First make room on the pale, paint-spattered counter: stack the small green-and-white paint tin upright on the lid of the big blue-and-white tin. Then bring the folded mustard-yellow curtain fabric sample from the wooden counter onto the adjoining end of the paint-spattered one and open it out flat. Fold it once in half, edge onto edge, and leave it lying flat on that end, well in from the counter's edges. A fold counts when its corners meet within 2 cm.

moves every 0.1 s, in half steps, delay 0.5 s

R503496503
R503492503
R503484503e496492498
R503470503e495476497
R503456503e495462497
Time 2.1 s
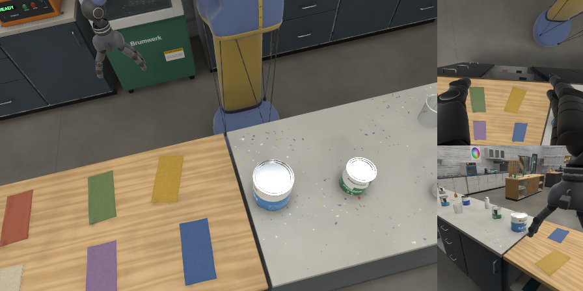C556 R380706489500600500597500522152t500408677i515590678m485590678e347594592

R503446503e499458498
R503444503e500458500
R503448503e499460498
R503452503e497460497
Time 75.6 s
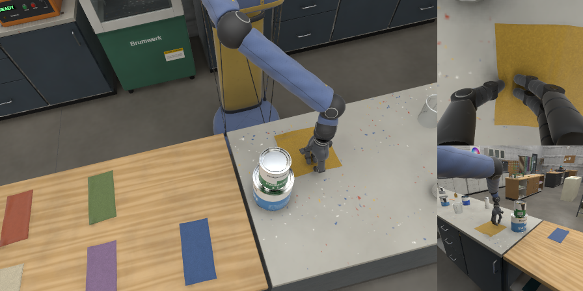C556 R577799420500600501478499598015t500479677i515516678m485516678e497660476

R499504511500500500500t500506500i500495500m500495500
R499504511t500506500i500495500m500495500
Rt500506500i500495500m500496500
Rt500506500m500497500
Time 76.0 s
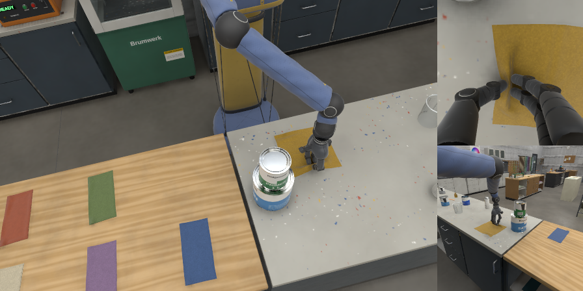C556 R576799422500600500478500598005t500483677i515511678m485510678e496660476

Rt500507499
R501506507t500509496i500493497m500493497
R499504508496500501500t500521489i500484492m500484492
R499498511489500499500t500530482i500476487m500476487
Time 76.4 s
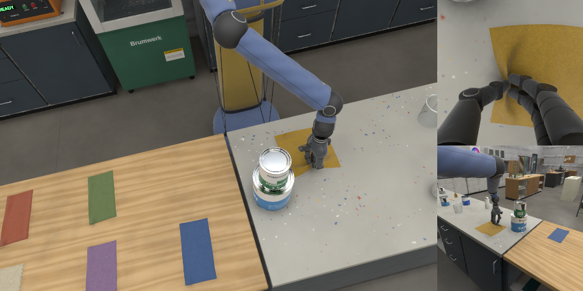C556 R576799423500600499478501598000t500488677i515506678m485505678e494659475

R499488514479500497500t500532480i500475486m500474486
R497478515471500493500t500532481
R498468520471500493500
R498462523475500495500
R497456531481500496500
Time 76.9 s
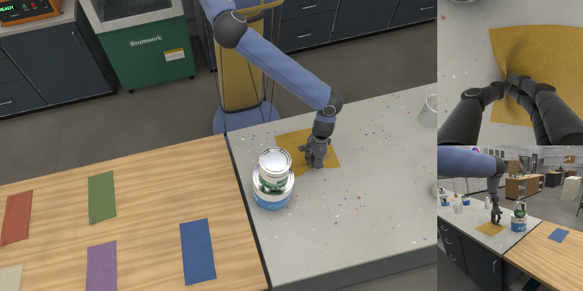C556 R576799423500600498478502598000t500490678i515505679m485505679e494659475

R495452538485500497500
R493456548486500496500
R491462555486500496500e481470496
R489474562487500498500
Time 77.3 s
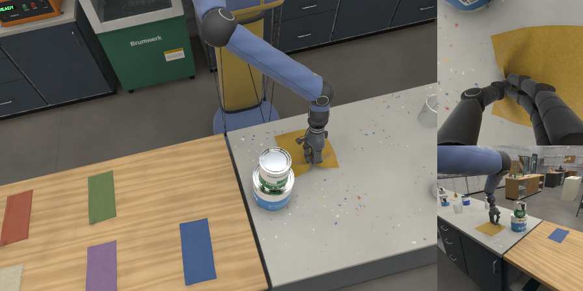C556 R575795425504598480479521596000t500491677i515504678m485504678e484653472

R489482564486500499500
R489498564486500499500
R489510564486500499500
R489522562487500498500
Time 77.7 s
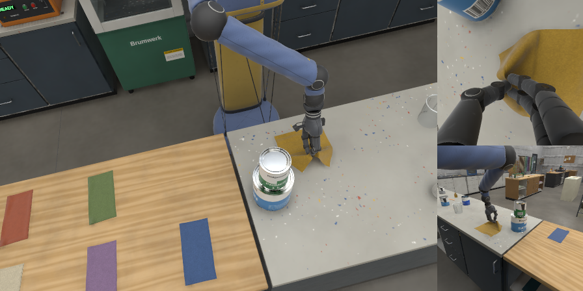C556 R574786432507594467480534592000t500491677i515504678m485504678e477646471

R491532557487500498500e514528501
R492542549489500499500e521534500
R495548541492500499500e521540503
R497548531
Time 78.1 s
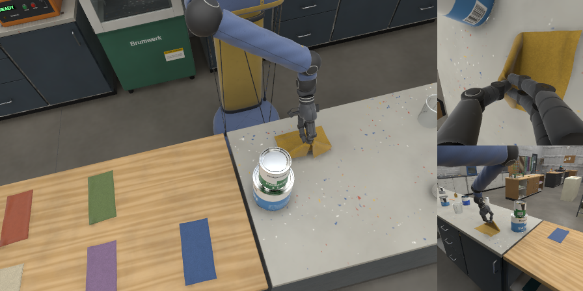C556 R572782443510591459481542588000t500491677i515504678m485504678e474642471

R497538518
R499522508
R501506504
hold
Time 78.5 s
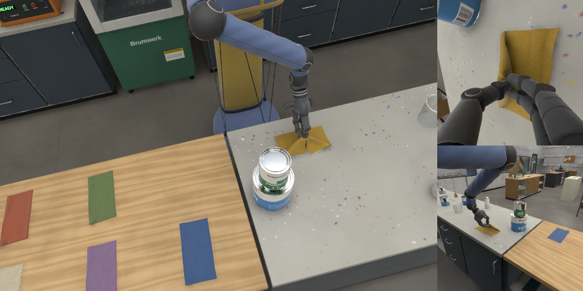C556 R569789455511586450481552584000t500491677i515504678m485504678e477647471

hold
R501494502t500530482i500476487m500476487
R501492502t500519488i500487492m500486492
R501490502t500498497i500507498m500507498
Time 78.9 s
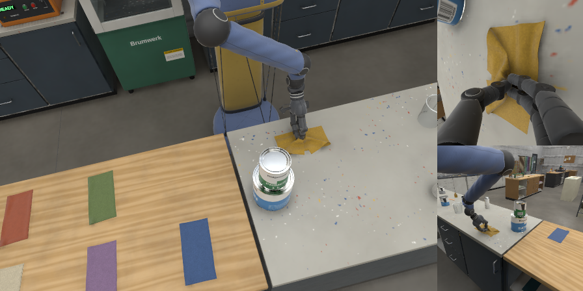C556 R568797459512585448482553583000t500491677i515504678m485504678e479654472

R501490502t500482500i500522500m500521500
R501490502t500479501i500525501m500524501
R503490503t500481501m500520501
R503490503t500492500i500508500m500508500
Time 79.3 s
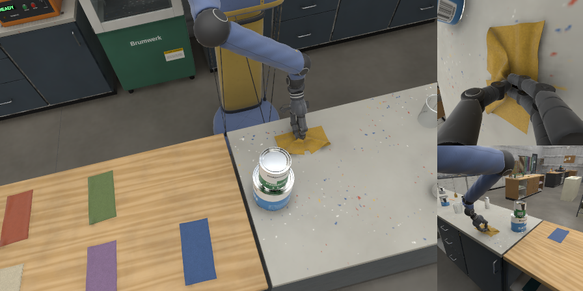C556 R568797459512585448482553583000t500491677i515504678m485504678e479654472

R501490504t500499500
Ri500499500
R501496502
hold
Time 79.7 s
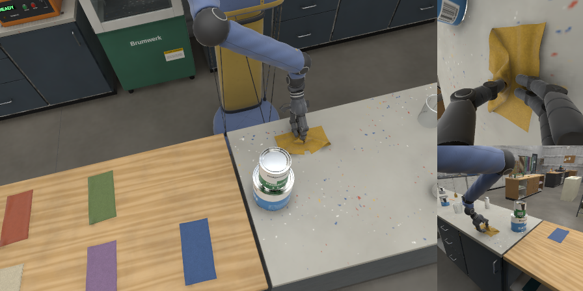C556 R568796459512585448482553583026t500475677i515524678m485523678e479652471

hold
R501480504
R503462503500502500500t500495500i500505500m500504500
R503456495502508499500t500487500i500513500m500512500e497474500
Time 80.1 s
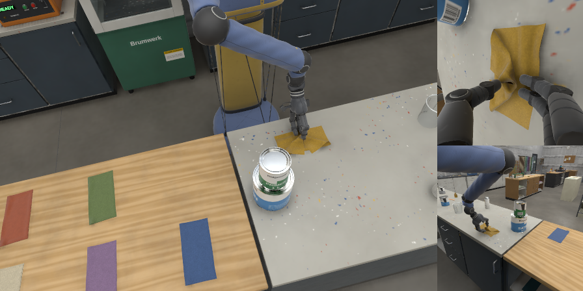C556 R568794459512585448482553583034t500471676i515528678m485528678e478652471

R505462488503514497500t500479500i500521500m500520500e503478500
R507474486507522496500t500475500i500526500m500525500
R505488490510530494500t500473500i500527500m500528500
R505494490510534494500t500475500i500528500m500528500
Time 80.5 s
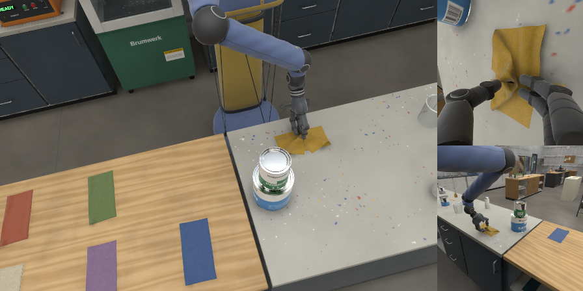C556 R568793459512585448482553583034t500471676i515527678m485528678e478651471

R505496490510534494500t500475500i500524500m500525500
R505496490509534492500i500517499m500517499
R505498490509534492500
R505498490510534494500
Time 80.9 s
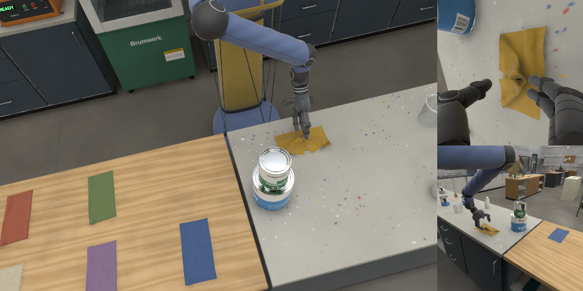C556 R569786457508587451493550586080t500447677i515551678m485550678e478646471

R505500488510534494500t500499500m500501500
R505500488510534494500
R505500488509534492500e504516502
R505498488509534492500
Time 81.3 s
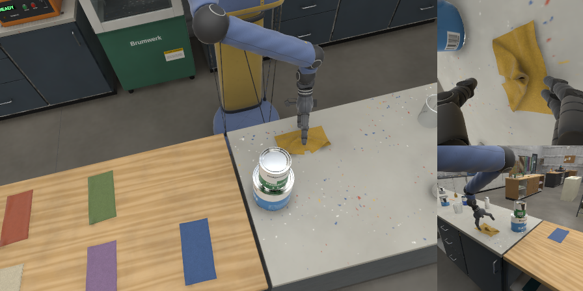C556 R569785454501590456518543589136t500420677i515578678m485579678e479650471

R504500486510534494500
R504502486510534494500
R506500485509534492500
R504500486509534492500
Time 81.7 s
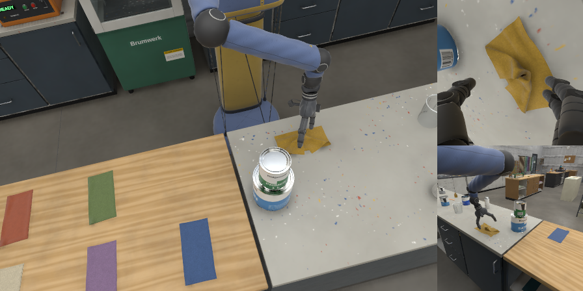C556 R570786452496593464542534584140t500418677i515580678m485580678e479654472

R502500487511534491500e506504500
R505500488511534491500e508488501
R507498486509532492500e511496501
R502502487510532494500
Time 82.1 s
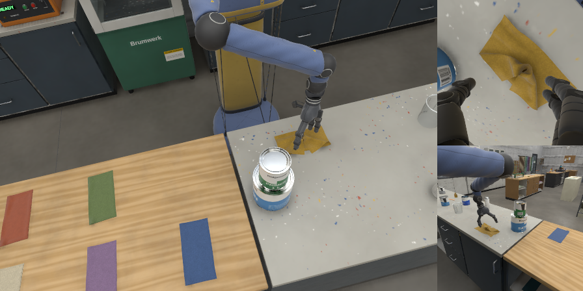C556 R570787449493596473564525573140t500418677i515580678m485580678e479657472

R502502487510534494500
R503500485511534491500
R504500486511534491500
R502500487509532492500
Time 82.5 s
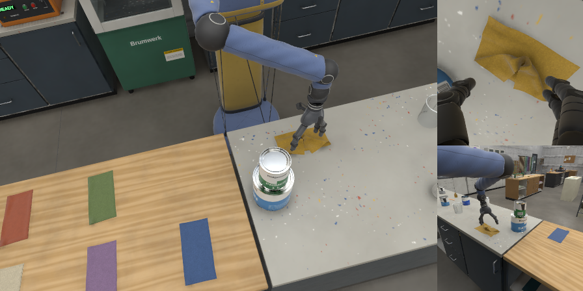C556 R571787446493598482579517559140t500418677i515580678m485580678e479657472

R505500490509528495500
R504498492506522495500
R503498495505516496500
hold
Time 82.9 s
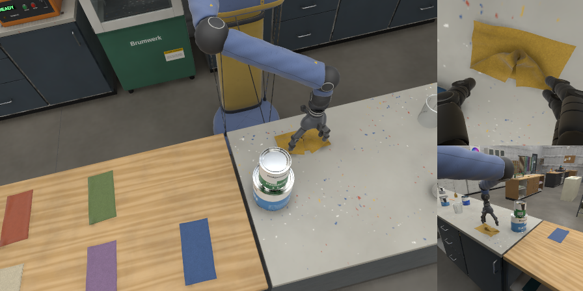C556 R572788443495599491592508538140t500418677i515580678m485580678e479661472

R501498502500504500500
hold
R500498503500500500500
hold
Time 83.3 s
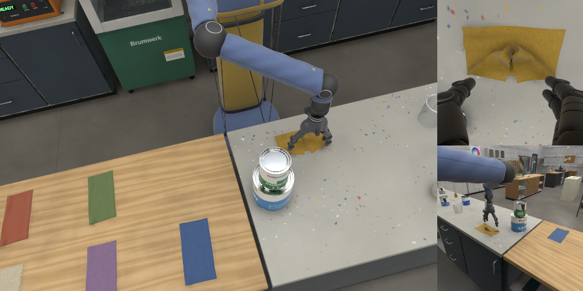C556 R572788440498600498598502519140t500418677i515580678m485580678e477665472

Rt500494498i500506499m500506499
Rt500481492i500519493m500519493
Rt500473487i500531487m500530487
Rt500469482i500531484m500531484
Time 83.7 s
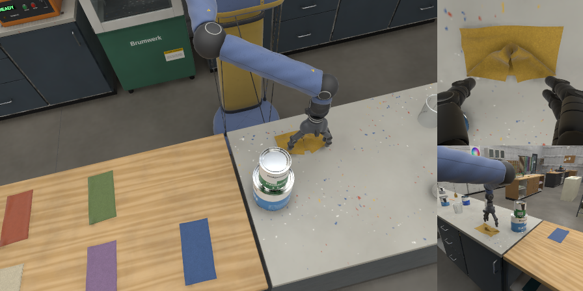C556 R572788440499600500599501514140t500418677i515580678m485580678e476666472

Rt500480487i500521488m500522488
Rt500489492m500511493
Rt500497497i500504497
hold
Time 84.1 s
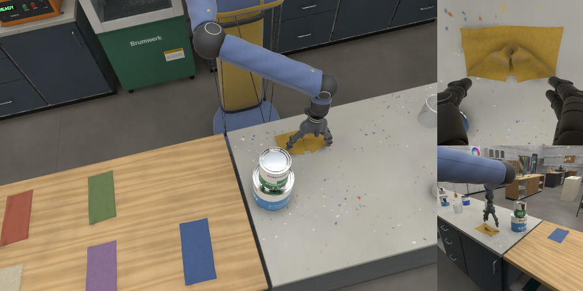C556 R572789440499600500599501515152t500411675i515587676m485587677e476666472

R503500503t500507506i500496502m500495502
R503512503t500506505i500494503m500494503
R502526506t500505505i500494503
R501542507t500501501i500499501m500501500
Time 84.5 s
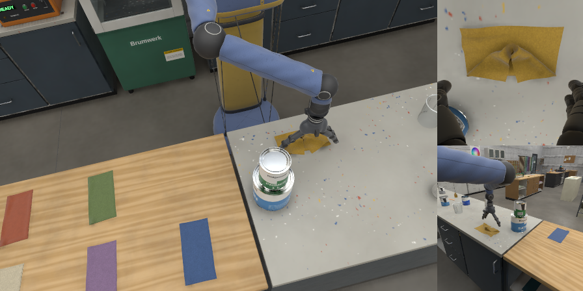C556 R572789440499600500599501515152t500381657i515617661m485618661e476666472

R502548509t500505503i500497502m500497502e514528507
R501542507t500501500i500498501m500497501
R501530504t500504503i500497502m500498501
R503520503t500508505i500494503m500496502
R503516503t500512507i500491505m500493504
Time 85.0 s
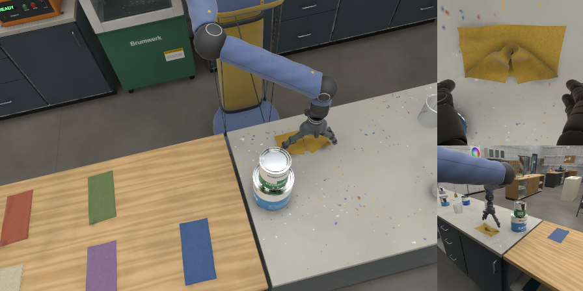C556 R572792440499600500599501515152t500387662i515613663m485613663e477668473

R501508504t500508505i500493504m500495503
Rt500504503i500496503m500499501
Rt500502501i500498501m500502498
Rt500501501
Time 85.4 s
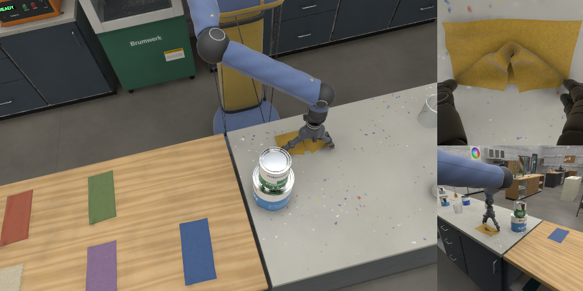C556 R572801441499600500599501515152t500389663i515610664m485611664e479673474

R500508503m500502498
Rt500500501i500499501m500502499
R496506514i500500501m500502499
R493504529t500501500
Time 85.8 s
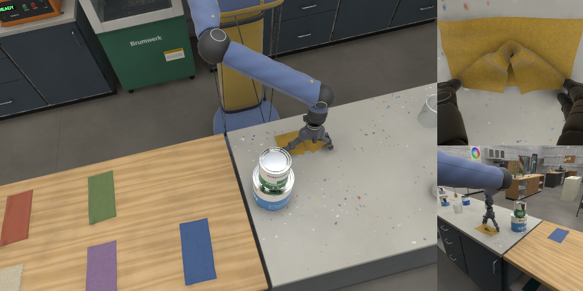C556 R572802441499600500599501515152t500394667i515608666m485606667e479674474

R490504550t500501501
R489502564
R487502571m500501500
R485504573e473506499
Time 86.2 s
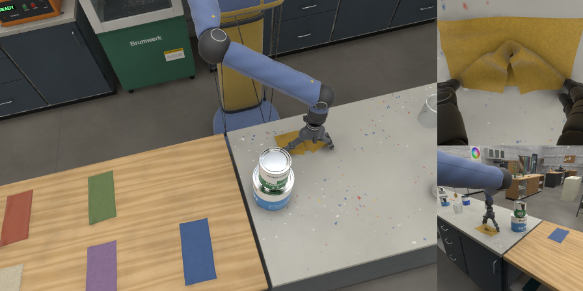C556 R573802441499600500599501515152t500392666i515609665m485609665e480674474

R487504574t500503501i500497502
R485504573m500499501
R485504573
R487504574t500502502
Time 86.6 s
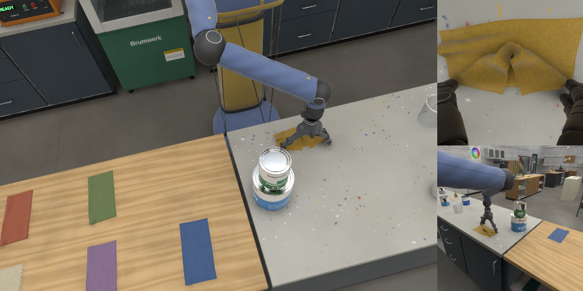C556 R571802449499600499599501515152t500390665i515611664m485610665e475675474

R487504568i500496502
R488504563e487506500
R489504552e490506501
R492504543
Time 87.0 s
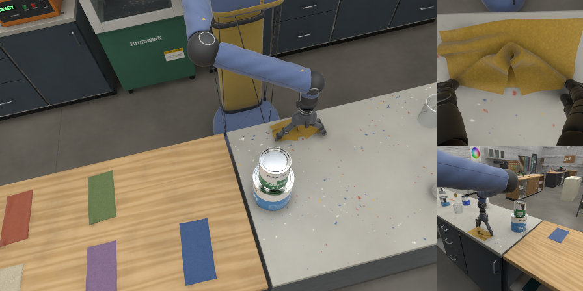C556 R568802461499600499599501515152t500391665i515611665m485611664e469675473

R492504541
R494504539
R493504538
R493504535500498500500
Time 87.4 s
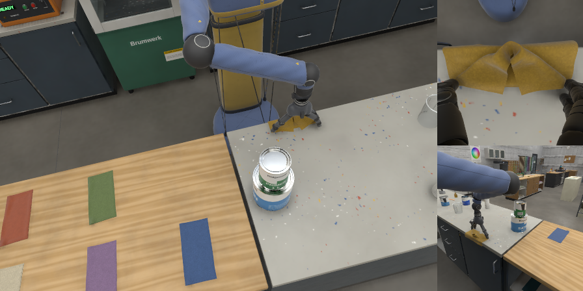C556 R565802476499600499599501515152t500390665i515610665m485610665e465677473

R495504525
R499504514
hold
hold
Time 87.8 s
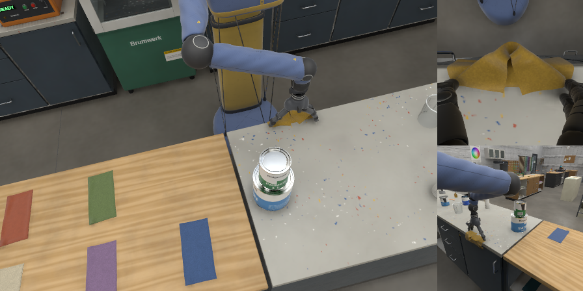C556 R563802484499600499599501515152t500391666i515610665m485610665e464678473

hold
hold
hold
hold
